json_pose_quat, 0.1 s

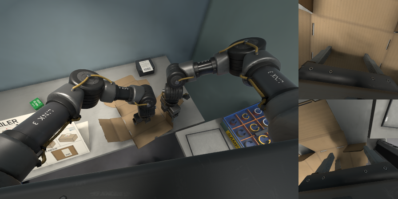R 434 -166 87, -1 -1 -100, -93 -37 1, 92. L 452 -24 17, 20 7 -98, 34 -94 0, 100. Base. Head -9 57. Camera 114 -11 757, 54 -8 -84, -15 -99 0
{"right": {"position": [0.434, -0.166, 0.087], "rotation": [0.006, 0.828, -0.561, -0.003], "gripper": 0.092}, "left": {"position": [0.452, -0.024, 0.017], "rotation": [0.019, -0.979, -0.174, -0.108], "gripper": 0.100}, "base": [0.000, 0.000, 0.000], "head": [-0.149, 1.001]}

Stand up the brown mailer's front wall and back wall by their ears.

{"right": {"position": [0.465, -0.154, 0.092], "rotation": [0.000, 0.827, -0.562, 0.001], "gripper": 0.090}, "left": {"position": [0.452, -0.024, 0.009], "rotation": [0.018, -0.980, -0.170, -0.104]}}
